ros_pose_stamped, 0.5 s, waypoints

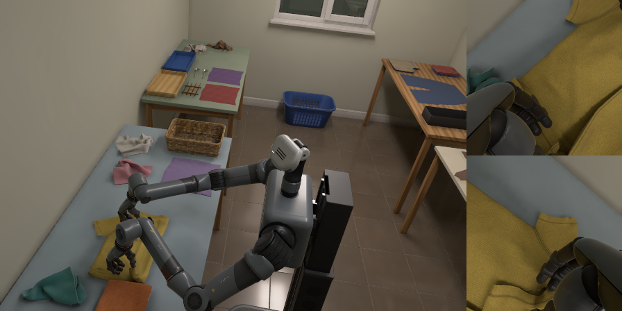R 682 -84 855, -37 0 -93, 93 0 -37, 34, tips 17 21 124, 26 71 125, 6 72 124, -15 72 121. L 620 149 861, -36 0 -93, -93 0 36, 34, tips 17 -22 123, 26 -72 125, 6 -72 125, -15 -72 121. Base. Camera 160 1061 2098, 8 -82 -57, -98 -16 9
right_pose: {position: {x: 0.6822, y: -0.0843, z: 0.8553}, orientation: {x: -0.696, y: -0.694, z: 0.132, w: 0.130}}
right_gripper: {position: 0.0337}
right_thumb: {thumb_x: 0.0166, thumb_y: 0.0213, thumb_z: 0.1236}
right_index: {index_x: 0.0257, index_y: 0.0712, index_z: 0.1249}
right_middle: {middle_x: 0.0056, middle_y: 0.0718, middle_z: 0.1242}
right_ring: {ring_x: -0.0148, ring_y: 0.0723, ring_z: 0.1214}
left_pose: {position: {x: 0.6197, y: 0.1494, z: 0.8612}, orientation: {x: 0.694, y: -0.696, z: -0.129, w: 0.132}}
left_gripper: {position: 0.0339}
left_thumb: {thumb_x: 0.0171, thumb_y: -0.0216, thumb_z: 0.1233}
left_index: {index_x: 0.0258, index_y: -0.0718, index_z: 0.1250}
left_middle: {middle_x: 0.0056, middle_y: -0.0721, middle_z: 0.1249}
left_ring: {ring_x: -0.0148, ring_y: -0.0720, ring_z: 0.1212}
base: {forward: 0.0000, left: 0.0000, turn_left: 0.000}

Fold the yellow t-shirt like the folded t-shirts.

right_pose: {position: {x: 0.7378, y: -0.0777, z: 0.9108}, orientation: {x: -0.608, y: -0.794, z: 0.007, w: -0.002}}
right_gripper: {position: 0.0333}
right_thumb: {thumb_x: 0.0170, thumb_y: 0.0209, thumb_z: 0.1235}
right_index: {index_x: 0.0259, index_y: 0.0712, index_z: 0.1249}
right_middle: {middle_x: 0.0056, middle_y: 0.0727, middle_z: 0.1245}
right_ring: {ring_x: -0.0153, ring_y: 0.0723, ring_z: 0.1214}
left_pose: {position: {x: 0.6389, y: 0.1462, z: 0.9125}, orientation: {x: 0.708, y: -0.706, z: -0.002, w: 0.007}}
left_thumb: {thumb_x: 0.0169, thumb_y: -0.0211, thumb_z: 0.1235}
left_middle: {middle_x: 0.0056, middle_y: -0.0723, middle_z: 0.1250}
left_ring: {ring_x: -0.0153, ring_y: -0.0722, ring_z: 0.1213}
base: {forward: 0.0005, left: 0.0000, turn_left: 0.000}
